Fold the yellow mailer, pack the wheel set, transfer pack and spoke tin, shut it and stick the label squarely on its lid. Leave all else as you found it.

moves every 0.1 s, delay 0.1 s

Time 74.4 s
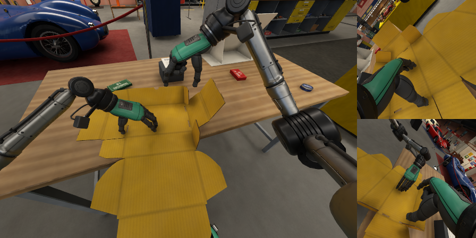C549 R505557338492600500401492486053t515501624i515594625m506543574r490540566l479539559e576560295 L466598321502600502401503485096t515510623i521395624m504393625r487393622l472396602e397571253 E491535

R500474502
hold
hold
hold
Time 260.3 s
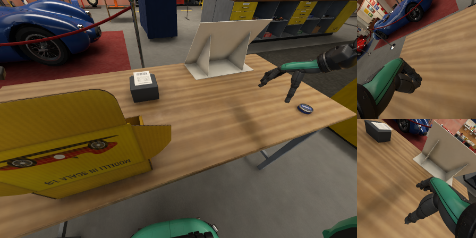C549 R597572351487599493452500588095t515491624i521600626m504602625r488603622l472602604e624539253 L376579311502600503577500436000t513460624i522451625m504449625r488450622l472447609e372531210 E491535

R552508506500518499500
R552508506500518500500
R552507506500519500500
R552507506500519499500
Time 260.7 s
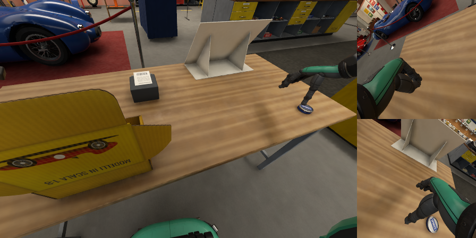C549 R620575353485599497478500598095t515491624i521600626m504602625r488603622l472602604e626534249 L376579311502600503577500436000t513460624i522451625m504449625r488450622l472447609e372531210 E491535

R551508506500518499500
R551508507500518499500e496513510
R551508507500518499500
R547507507500517499500
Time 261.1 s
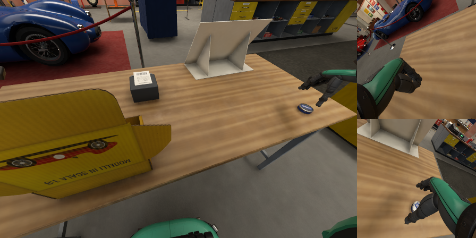C549 R646578356486599501510500600095t515491624i521600626m504602625r488603622l472602604e624539253 L376579311502600503577500436000t513460624i522451625m504449625r488450622l472447609e372531210 E491535

R528505504500510499500
R509501502
hold
R499499500500500500500
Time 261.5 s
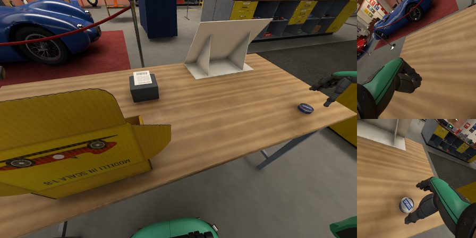C549 R654580357486599503519500598095t515491624i521600626m504602625r488603622l472602604e623541257 L376579311502600503577500436000t513460624i522451625m504449625r488450622l472447609e372530210 E491535

R499503500t500504500m500497500r500499500l500498501
R498520500t500506500i500496499m500495500r500496500l500496502
R497538500t500505500i500494499m500495500
R498543500t500504500i500498499m500495500r500496500
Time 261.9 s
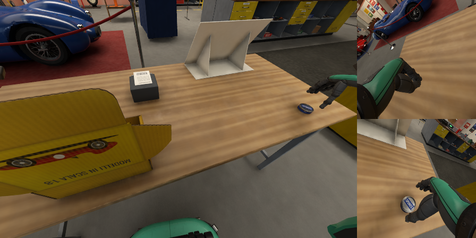C549 R653588357486599502519500598084t515497624i521595626m504597625r488599622l472599605e623543256 L376579311502600503577500436000t513460624i522451625m504449625r488450622l472447609e372531210 E491535

R500537499m500499500r500496500l500498501
R500521499t500509501i500498501m500498500l500498501
R499507500500500499500t500501500i500498500l500498501
hold
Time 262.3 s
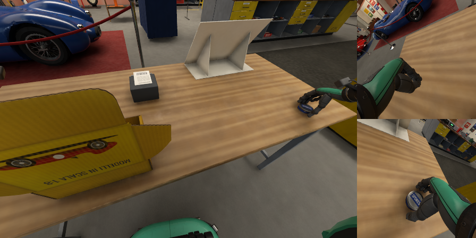C549 R653598357486599503519500598077t515503625i521595626m504595625r488596622l472597606e622547256 L376579311502600503577500436000t513460624i522451625m504449625r488450622l472447609e372531210 E491535

hold
Rt500498500m501499501
R500501499
Rt500505500i500495500m500494500r500496500l500496502
Rt500505500m500495500
Rt500504500i500495500m500495500r500496500l500496501
